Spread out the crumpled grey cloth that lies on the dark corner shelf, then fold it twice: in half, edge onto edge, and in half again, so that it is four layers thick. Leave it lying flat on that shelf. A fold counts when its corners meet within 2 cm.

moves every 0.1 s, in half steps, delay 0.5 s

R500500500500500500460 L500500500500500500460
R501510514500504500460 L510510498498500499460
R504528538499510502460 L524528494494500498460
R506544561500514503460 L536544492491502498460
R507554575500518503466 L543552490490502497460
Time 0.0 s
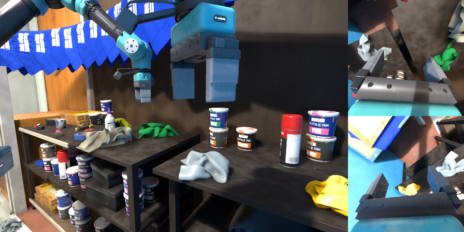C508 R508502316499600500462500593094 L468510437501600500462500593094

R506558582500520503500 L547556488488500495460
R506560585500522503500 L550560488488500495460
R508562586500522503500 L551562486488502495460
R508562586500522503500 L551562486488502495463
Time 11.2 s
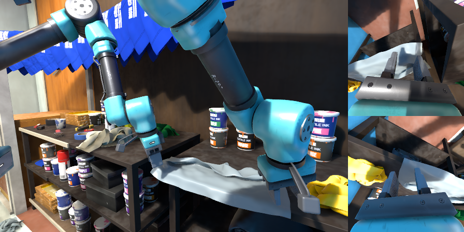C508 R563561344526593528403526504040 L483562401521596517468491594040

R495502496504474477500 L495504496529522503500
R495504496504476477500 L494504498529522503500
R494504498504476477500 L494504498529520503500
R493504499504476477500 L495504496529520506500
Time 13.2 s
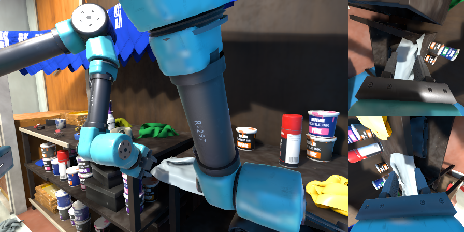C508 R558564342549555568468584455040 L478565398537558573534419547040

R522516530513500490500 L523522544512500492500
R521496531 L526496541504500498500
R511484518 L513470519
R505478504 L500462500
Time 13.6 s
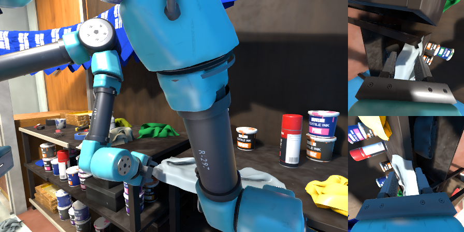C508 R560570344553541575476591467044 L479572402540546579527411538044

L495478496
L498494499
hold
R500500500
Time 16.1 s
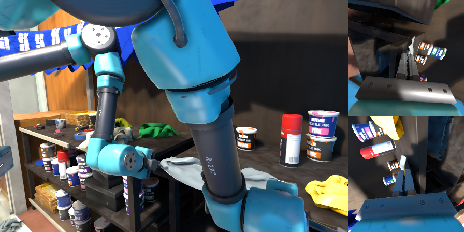C508 R565564350554534577480594473002 L482564409541542581525410535002

R546440560500504497500 L550440564486502507500
R546440560500506497500 L550440564486502507500
R546440560500506497500 L550438564486502507500
R546440560501508496500 L550440564486502507500
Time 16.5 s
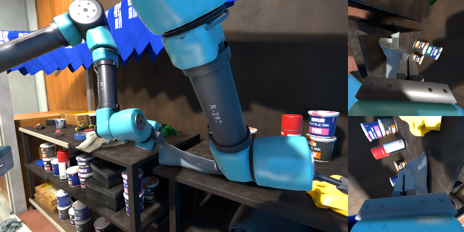C508 R571545357554537576477593471002 L489545416540552576530415542002

R547442559504510495500 L550440564488502508500
R544442559504510495500 L549440563488502508500
R544442556504510495500 L549442560488502505500
R541448554505510494500 L544448556488502505500
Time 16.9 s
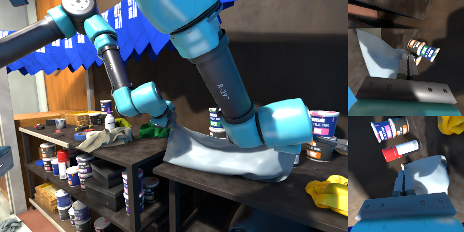C508 R582531371557537574477593471002 L500532430538561569535421550002

R533458544505508494500 L536456547490502505500
R525466532505508494500 L528466535495502503500
R514480517 L516482519
L505494507499500502500
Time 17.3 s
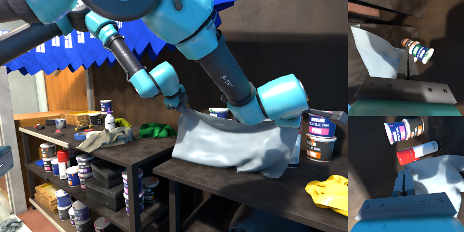C508 R592518383563533570478594475002 L511518445535570562540429557002

hold
hold
hold
hold
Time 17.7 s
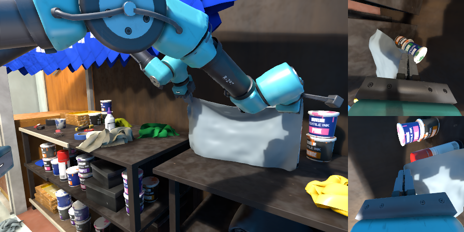C508 R598510392568528567481596479002 L518510454534575557543433561002

hold
hold
hold
hold
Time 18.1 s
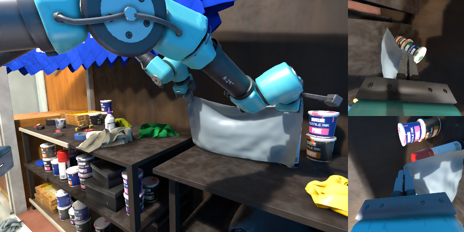C508 R599510392568528567481596479002 L518509454534575557544434561002

hold
hold
hold
hold
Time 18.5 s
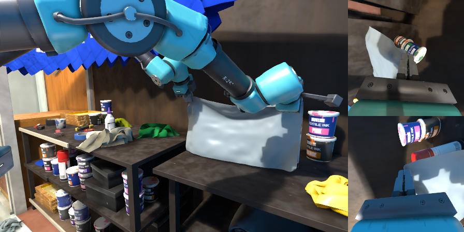C508 R599510392568528567481596479002 L518509454534575557544434561002

hold
hold
hold
hold
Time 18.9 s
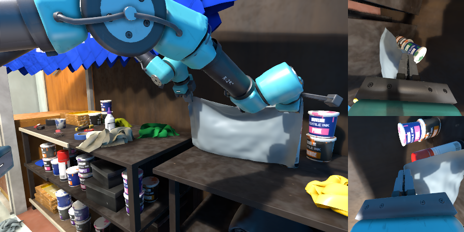C508 R599510392568528567481596479002 L518509454534575557544434561002

hold
hold
hold
hold
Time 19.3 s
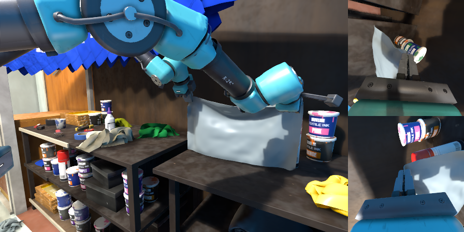C508 R599510392568528567481596479002 L518509454534575557544434561002

hold
hold
hold
hold
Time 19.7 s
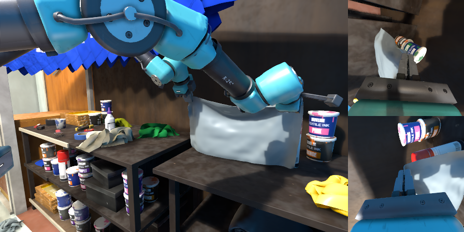C508 R599510392568528567481596479002 L518509454534575557544434561002

hold
hold
hold
hold
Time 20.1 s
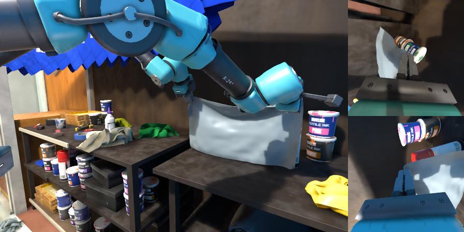C508 R599510392568528567481596479002 L518509454534575557544434561002

hold
hold
hold
hold
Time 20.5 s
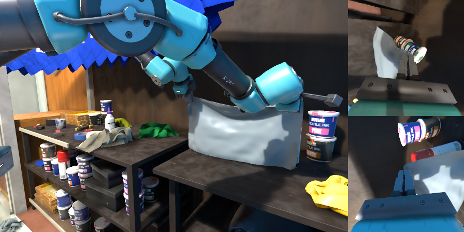C508 R599510392568528567481596479002 L518509454534575557544434561002

hold
hold
hold
hold
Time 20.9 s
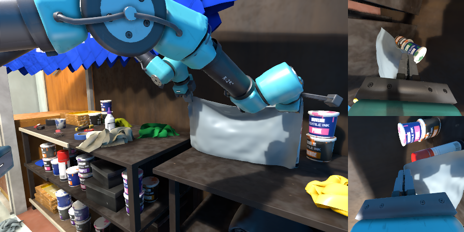C508 R599510392568528567481596479002 L518509454534575557544434561002

hold
hold
hold
hold
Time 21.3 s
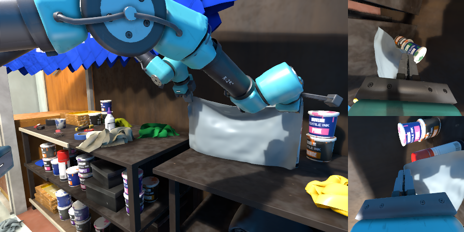C508 R599510392568528567481596479002 L518509454534575557544434561002

hold
hold
hold
hold
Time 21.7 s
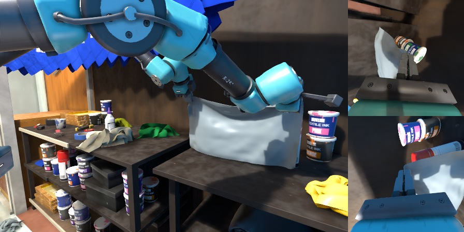C508 R599510392568528567481596479002 L518509454534575557544434561002

hold
hold
hold
R494518492499498502500 L491520492501500498500
R487536481497496503500 L482540482505500497500
